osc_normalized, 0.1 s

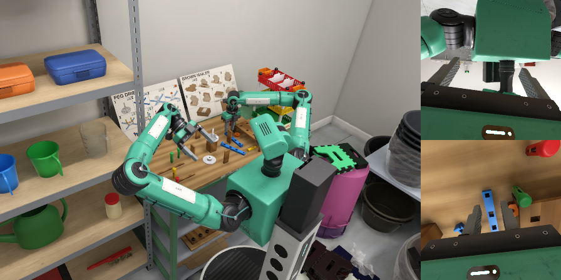R 567 -357 66, 1 0 -100, -17 -99 0, 36. L 294 151 338, -83 -24 -51, 20 -97 13, 110. Base. Camera -418 921 1166, 53 -60 -60, -71 -70 7

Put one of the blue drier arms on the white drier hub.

[-0.006, 0.009, -0.047, 0.000, 0.000, 0.000, 0.35, 0.000, 0.000, 0.000, 0.000, 0.000, 0.000, -1.00, 0.000, 0.000, 0.000]
